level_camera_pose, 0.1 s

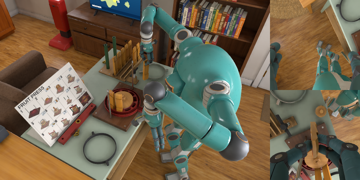R 73 879 1111, 3 100 -4, 65 -5 -76, 5, tips 0 -12 144, 12 11 146, -12 10 146. L 61 760 507, -1 100 0, -47 -1 88, 126, tips 0 75 145, 12 -74 147, -12 -74 147. Base. Camera 1129, 0 71 70, 100 0 0
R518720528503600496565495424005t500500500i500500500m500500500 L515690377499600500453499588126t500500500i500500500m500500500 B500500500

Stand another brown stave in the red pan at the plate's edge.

R513721514504600496560495420000t500525486i500481491m500479489 L515690376499600501453499588126
